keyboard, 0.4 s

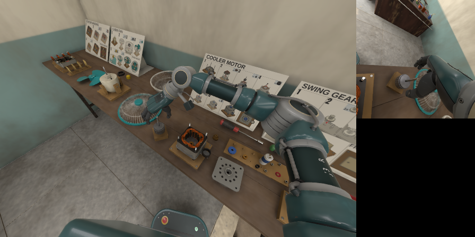R -88 418 355, -8 99 13, -95 -4 -32, 76, tips 15 1 124, 24 92 125, 6 92 125, -10 40 66, -21 39 59. Base. Camera 564, 0 76 65, 100 0 0

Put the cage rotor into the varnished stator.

> a5 f48 w8 k6 l3 x1
